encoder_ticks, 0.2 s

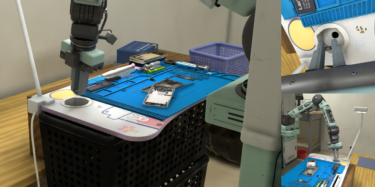R joints -11 54 -32 96 50 32 41, 793 -237 40, 20 -5 -98, -98 1 -20, 15. Torso joints 370. Camera -27 608 449, 55 -76 -34, -80 -60 3
1928,2662,1684,3141,2621,2410,2515,15,370

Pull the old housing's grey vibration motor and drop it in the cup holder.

1934,2711,1687,3105,2636,2427,2569,10,370
